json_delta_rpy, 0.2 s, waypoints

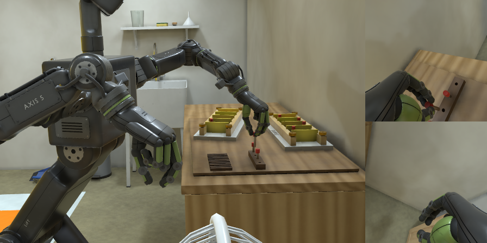R 371 -456 186, 0 0 -100, 100 9 0, 14, tips 15 32 124, 24 61 126, 7 62 125, -10 40 66, -21 39 60. L 473 239 111, 0 -1 -100, -97 25 0, 4, tips 15 -36 124, 24 -53 125, 6 -56 125, -10 -41 57, -22 -41 52. Base. Camera 624 -1144 445, -27 94 -21, 96 27 -3

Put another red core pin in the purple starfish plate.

{"right": {"position": {"x": -0.1, "y": 0.1, "z": 0.1}, "rotation": {"roll": 0.0, "pitch": -0.1, "yaw": 0.0}, "thumb": {"thumb_x": 0.0, "thumb_y": 0.1, "thumb_z": 0.0}, "index": {"index_x": 0.6, "index_y": 0.3, "index_z": -0.1}, "middle": {"middle_x": 0.0, "middle_y": 0.4, "middle_z": 0.1}, "ring": {"ring_x": -0.1, "ring_y": 0.0, "ring_z": -0.5}, "little": {"little_x": 0.2, "little_y": -0.1, "little_z": 0.0}}, "left": {"position": {"x": -1.3, "y": 6.2, "z": 11.8}, "grip": 0.00, "thumb": {"thumb_x": 1.0, "thumb_y": -18.5, "thumb_z": -6.5}, "index": {"index_x": -2.0, "index_y": 8.5, "index_z": -3.5}, "middle": {"middle_x": 0.0, "middle_y": 11.0, "middle_z": -5.0}, "ring": {"ring_x": -0.7, "ring_y": -1.1, "ring_z": -0.5}, "little": {"little_x": 0.3, "little_y": -0.1, "little_z": -0.3}}}
